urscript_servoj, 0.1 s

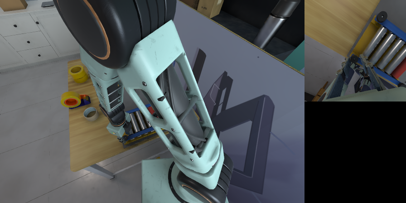R joints -54 27 -5 134 8 19 -24, 251 260 85, 0 1 -100, 92 -40 0, 37. Torso joints 327. Camera -7 131 734, 59 -3 -80, -6 -100 0
servoj([-0.9389, 0.4784, -0.0828, 2.3377, 0.1328, 0.3248, -0.4215])
rq_move(186)
set_torso([0.327])

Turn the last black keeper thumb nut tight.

servoj([-0.8232, 0.4779, 0.0469, 2.3357, -0.0483, 0.3264, -0.7567])
